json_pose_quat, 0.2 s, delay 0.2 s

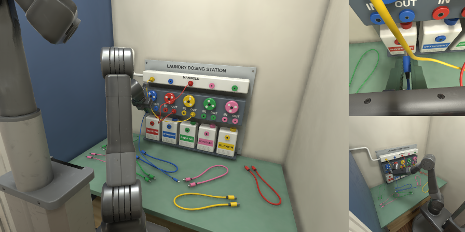R 655 220 279, 67 0 -74, 0 -100 0, 11. Base. Camera -345 -300 663, 89 31 -35, 34 -94 4
{"arm": {"position": [0.655, 0.220, 0.279], "rotation": [0.001, 0.933, -0.001, 0.359], "gripper": 0.011}, "base": [0.000, 0.000, 0.000]}

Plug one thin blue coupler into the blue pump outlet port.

{"arm": {"position": [0.698, 0.218, 0.269], "rotation": [0.001, 0.932, -0.002, 0.362], "gripper": 0.000}}
